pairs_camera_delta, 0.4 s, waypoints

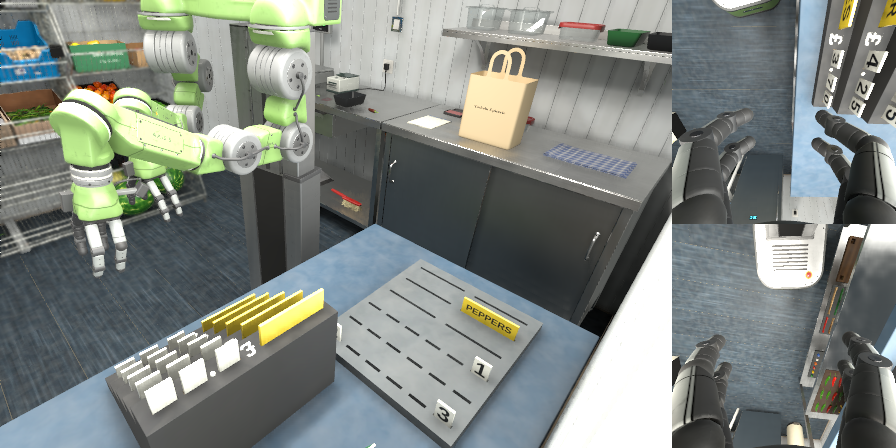R -476 -48 1037, -4 85 52, 83 31 -46, 126, tips 18 -74 147, 18 74 147, -18 74 147, -18 -74 147. L -435 61 732, -16 89 42, 69 40 -60, 69, tips 18 42 147, 18 -43 147, -18 -43 147, -18 42 147. Base. Camera 678, 4 -85 -52

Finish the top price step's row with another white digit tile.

done
